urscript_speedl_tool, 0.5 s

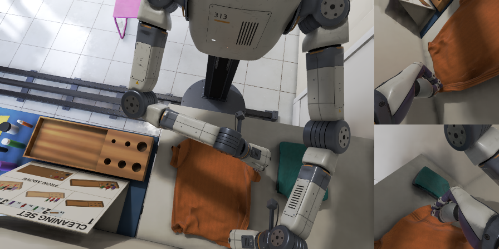R 241 813 126, 16 99 -5, 95 -16 -27, 0, tips 17 40 125, 20 52 126, 8 51 127, -12 47 122, -28 49 110. L 166 832 -147, 13 97 -21, 99 -13 -2, 0, tips 13 -46 123, 22 -46 124, 5 -52 127, -12 -47 122, -28 -48 109. Base. Camera 893, -2 95 30, 100 2 0

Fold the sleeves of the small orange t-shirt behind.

speedl(in_tool([-0.007, -0.072, -0.007, -0.37, -0.01, 0.00]), a=5) # right
rq_move(254) # right
set_thumb([0.000, 0.000, 0.000]) # right
set_index([0.000, 0.000, 0.000]) # right
set_middle([0.000, 0.000, 0.000]) # right
set_ring([0.000, 0.000, 0.000]) # right
set_little([0.000, 0.000, 0.000]) # right
speedl(in_tool([0.010, -0.048, -0.003, -0.26, -0.04, 0.07]), a=5) # left
rq_move(255) # left
set_thumb([0.000, 0.000, 0.000]) # left
set_index([0.000, 0.000, 0.000]) # left
set_middle([0.000, 0.000, 0.000]) # left
set_ring([0.000, 0.000, 0.000]) # left
set_little([0.000, 0.000, 0.000]) # left
set_base([0.000, 0.000, 0.000])
